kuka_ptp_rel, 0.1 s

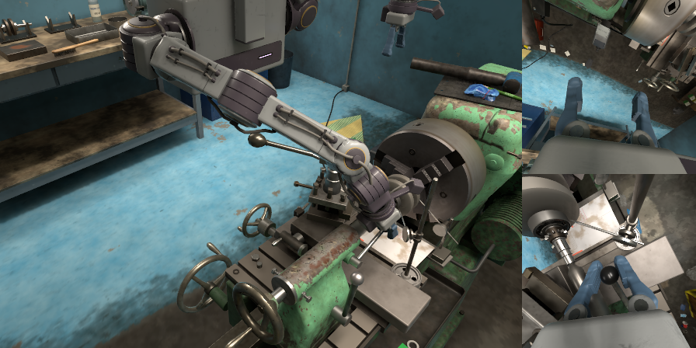R joints 85 -6 47 41 22 -32 88, 515 30 1057, 12 49 -86, 97 -24 0, 16. L joints 165 -12 -49 127 -29 -47 163, 265 367 1314, 0 0 -100, 15 -99 0, 72. Torso joints 721. Base. Camera 765 -588 1654, -58 55 -60, 68 73 1

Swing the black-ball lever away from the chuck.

R: PTP_REL {A1 2.61, A2 2.99, A3 -0.89, A4 2.78, A5 -0.46, A6 -2.58, A7 -2.99}
R: GRIP(8.0)
